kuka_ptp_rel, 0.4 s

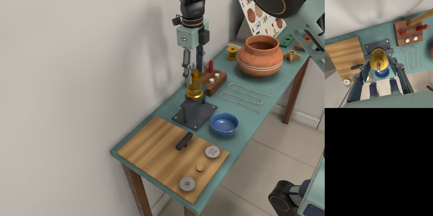R joints -30 39 -55 91 33 68 147, 549 -68 202, 0 0 -100, 1 -100 0, 61. Torso joints 292. Base. Camera 123 541 724, 52 -52 -67, -77 -63 -11

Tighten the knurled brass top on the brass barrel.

PTP_REL {A1 -2.02, A2 2.51, A3 -4.37, A4 -0.38, A5 3.42, A6 2.06, A7 14.10}
GRIP(49.9)
